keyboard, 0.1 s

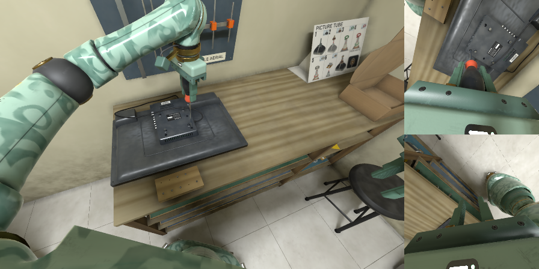R 370 295 101, -1 100 0, -20 0 -98, 30. L -43 305 398, -4 100 0, -61 -2 79, 35. Base. Head 11 53. Camera 1263, 0 80 61, 100 0 0

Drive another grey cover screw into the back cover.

L> e3 x35
